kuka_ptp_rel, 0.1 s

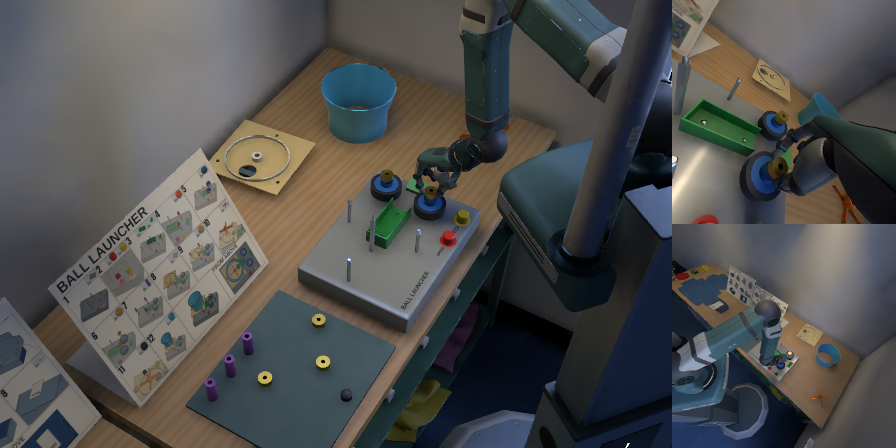R joints -19 66 126 -49 0, 438 144 967, 0 0 -100, 95 33 0, 5, tips 4 32 124, 27 60 125, 7 45 70. Torso joints 941. Base. Camera -683 785 2249, 63 -24 -74, -35 -94 0

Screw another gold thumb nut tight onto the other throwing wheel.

GRIP(9.7)
SET_index({index_x 0.0, index_y 0.9, index_z -0.1})
